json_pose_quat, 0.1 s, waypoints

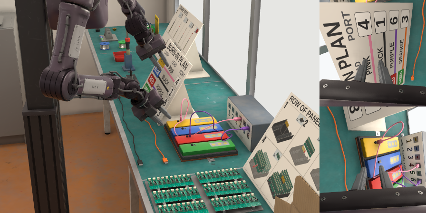R 322 -11 85, 63 28 -73, 76 0 65, 28. L 343 238 203, 50 15 -85, -87 9 -49, 24. Base. Camera 146 -1762 917, 8 91 -41, 100 -10 -1
{"right": {"position": [0.322, -0.011, 0.085], "rotation": [0.149, 0.621, 0.691, 0.339], "gripper": 0.028}, "left": {"position": [0.343, 0.238, 0.203], "rotation": [0.242, -0.664, 0.696, -0.122], "gripper": 0.024}, "base": [0.000, 0.000, 0.000]}

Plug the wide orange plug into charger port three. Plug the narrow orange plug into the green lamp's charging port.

{"right": {"position": [0.321, -0.019, 0.083], "rotation": [0.087, 0.694, 0.626, 0.345]}, "left": {"position": [0.344, 0.240, 0.205], "rotation": [0.264, -0.587, 0.758, -0.101]}}
